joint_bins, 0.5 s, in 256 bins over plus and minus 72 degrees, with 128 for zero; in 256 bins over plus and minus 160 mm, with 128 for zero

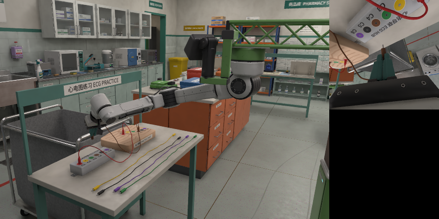R joints 17 74 -91 78 37 -90 98, 1026 106 167, 50 -34 -79, 57 82 0, 5. Torso joints 446. Base. Camera 245 1114 625, 35 -90 -26, -93 -37 1

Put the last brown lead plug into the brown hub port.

130 121 119 131 119 131 134 0 127 128 128 128
